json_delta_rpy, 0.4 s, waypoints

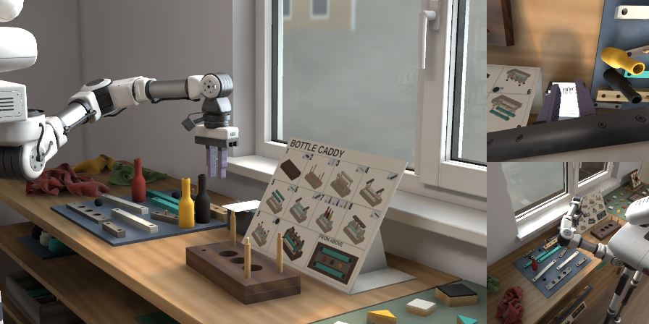R 710 -121 175, -1 0 -100, -26 97 0, 24. Base. Camera -245 -1674 538, 55 82 -18, 83 -56 0

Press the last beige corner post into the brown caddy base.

{"arm": {"position": {"x": 53.6, "y": 139.2, "z": -1.5}, "rotation": {"roll": 0.0, "pitch": -0.2, "yaw": 15.2}}, "base": {"forward": -0.1, "left": 0.0, "turn_left": 0.0}}
